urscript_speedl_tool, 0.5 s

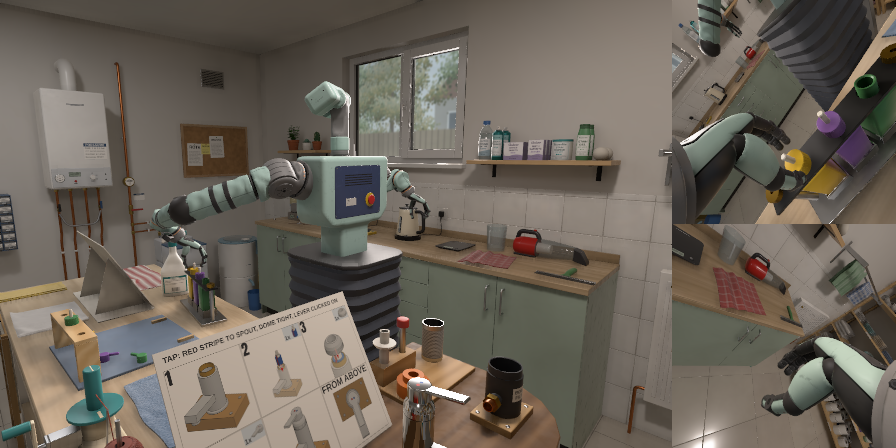R 380 281 1817, 0 100 0, 100 0 -1, 40, tips 12 13 104, 18 66 105, 3 66 105. L -540 406 1459, 0 100 -1, -88 -1 -48, 41, tips 12 -13 105, 18 -66 105, 3 -67 105. Base. Camera 571, 0 17 99, 100 1 0

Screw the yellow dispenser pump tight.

speedl(in_tool([0.002, -0.001, 0.000, 0.00, 0.00, 0.00]), a=5) # right
rq_move(127) # right
set_thumb([0.000, 0.000, 0.000]) # right
set_index([0.000, 0.000, 0.000]) # right
set_middle([0.000, 0.000, 0.000]) # right
speedl(in_tool([-0.005, -0.001, 0.033, -0.01, 0.00, -0.06]), a=5) # left
rq_move(131) # left
set_thumb([0.000, 0.000, 0.000]) # left
set_index([0.000, 0.000, 0.000]) # left
set_middle([0.000, 0.003, -0.002]) # left
set_base([0.000, 0.000, 0.000])
